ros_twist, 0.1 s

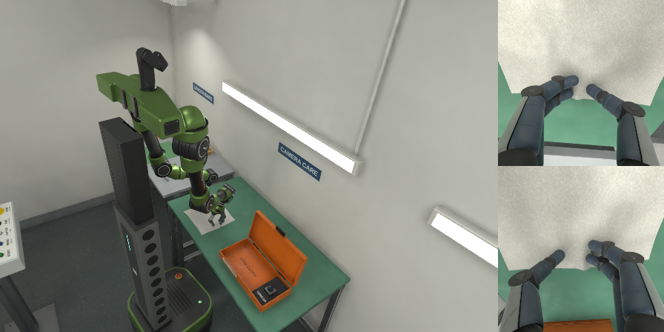R 362 -53 818, 2 0 -100, 99 -11 2, 32, tips 0 -33 146, 12 19 147, -12 14 147. L 379 139 815, 1 0 -100, -99 10 -1, 14, tips 0 16 142, 12 -12 144, -12 -18 144. Base. Camera -522 -1160 2225, 59 58 -56, 73 -68 7

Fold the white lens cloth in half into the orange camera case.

right_twist: {linear: {x: 0.000, y: 0.000, z: 0.000}, angular: {x: 0.00, y: 0.00, z: 0.00}}
right_gripper: {position: 0.011}
right_thumb: {thumb_x: 0.000, thumb_y: 0.049, thumb_z: -0.015}
right_index: {index_x: 0.000, index_y: -0.040, index_z: -0.016}
right_middle: {middle_x: 0.000, middle_y: -0.038, middle_z: -0.016}
left_twist: {linear: {x: 0.000, y: 0.000, z: 0.000}, angular: {x: 0.00, y: 0.00, z: 0.00}}
left_gripper: {position: 0.008}
left_thumb: {thumb_x: 0.000, thumb_y: 0.031, thumb_z: 0.022}
left_index: {index_x: 0.000, index_y: -0.031, index_z: 0.019}
left_middle: {middle_x: 0.000, middle_y: -0.034, middle_z: 0.019}
cmd_vel: {linear: {x: 0.000, y: 0.000}, angular: {z: 0.00}}
